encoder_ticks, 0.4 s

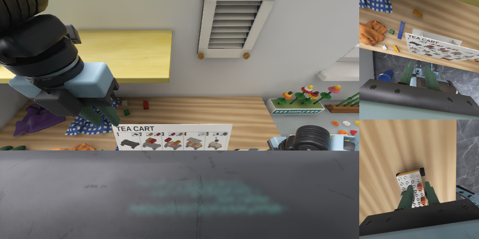R joints 93 87 -114 134 -116 65 -38, 254 -380 88, 0 1 -100, -100 -1 0, 30. L joints 124 45 -76 136 -59 98 96, 259 162 403, 0 0 -100, 0 -100 0, 30. Torso joints 493. Base. Head 0 57. Camera 116 0 623, 55 0 -84, 0 -100 0
3101,3040,748,3569,729,2792,1610,30,3463,2558,1181,3599,1377,3161,3138,30,493,0,0,2048,2049,2696

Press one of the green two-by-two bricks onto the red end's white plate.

3134,3097,793,3581,795,2841,1540,30,3463,2557,1181,3599,1378,3160,3139,30,493,0,0,2048,2049,2695
